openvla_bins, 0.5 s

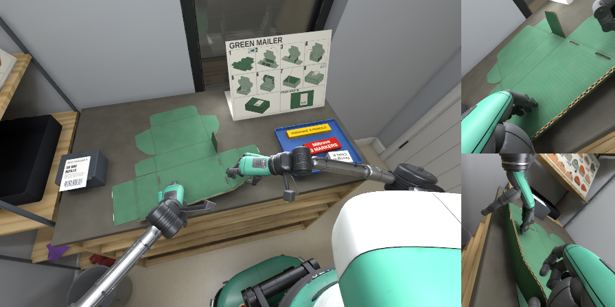R 29 89 705, -34 47 82, -92 -33 -20, 20, tips 17 22 106, 17 71 108, 6 44 75, -10 40 66, -21 39 60. L -155 168 679, -1 56 83, 24 80 -54, 96, tips 15 13 123, 21 -106 124, 4 -107 125, -12 -107 122, -28 -103 103. Base. Camera 679, 1 -55 -84

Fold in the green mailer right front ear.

78 120 117 130 89 69 50 128 128 128 128 128 128 128 128 128 128 128 128 128 128 128 128 128 128 128 128 128 255 128 128 128 128 128 128 128 128 128 128 128 128 128 128 128 128 128 128
